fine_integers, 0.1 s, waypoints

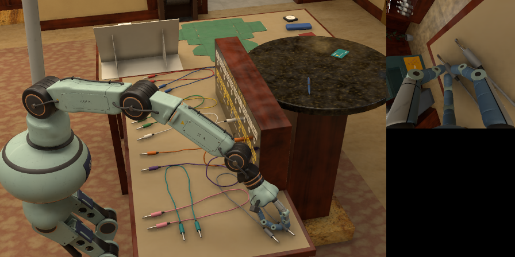R 670 -489 19, 45 -46 -77, -37 69 -62, 12, tips 0 -20 147, 13 2 146, -9 -1 144. Base. Camera 280 -1403 1085, 11 80 -58, 98 -17 -4
67032,-48921,1929,-7349,25790,-8502,1213,0,-2028,14659,1258,157,14551,-915,-128,14385,0,0,0

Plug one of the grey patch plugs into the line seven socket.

67048,-48914,2016,-7367,25745,-8655,909,0,-2051,14656,-171,-26,13894,1449,-617,12748,-1,1,0
